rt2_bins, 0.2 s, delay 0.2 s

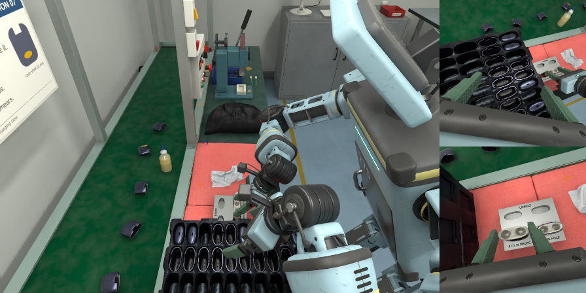R 465 -46 115, 58 0 -82, 0 -100 0, 55. L 458 190 318, 50 -29 -82, -50 -87 0, 110. Base. Camera 482 557 864, 5 -77 -64, -100 -5 -2

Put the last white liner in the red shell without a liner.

0 128 129 124 128 129 128 135 128 128 128 128 128 128 0 128 128 128
